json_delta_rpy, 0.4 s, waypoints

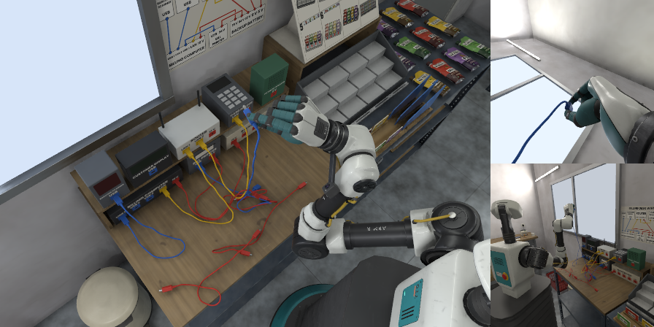R 500 -144 1431, 100 6 -7, 4 41 91, 4, tips 15 33 124, 15 60 126, 7 45 63, -10 43 56, -22 42 51. Base. Camera 398 256 1967, 14 -49 -86, -94 -35 5

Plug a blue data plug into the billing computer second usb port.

{"arm": {"position": {"x": -19.2, "y": -14.0, "z": 9.9}, "rotation": {"roll": -0.1, "pitch": 10.8, "yaw": -3.6}, "grip": 0.00, "thumb": {"thumb_x": 2.4, "thumb_y": 15.5, "thumb_z": -5.0}, "index": {"index_x": 2.5, "index_y": -16.5, "index_z": -6.0}, "middle": {"middle_x": 0.0, "middle_y": 0.1, "middle_z": 0.0}, "ring": {"ring_x": -0.5, "ring_y": 0.5, "ring_z": -0.6}, "little": {"little_x": 0.6, "little_y": -0.8, "little_z": 0.3}}, "base": {"forward": 0.0, "left": -0.1, "turn_left": 0.0}}
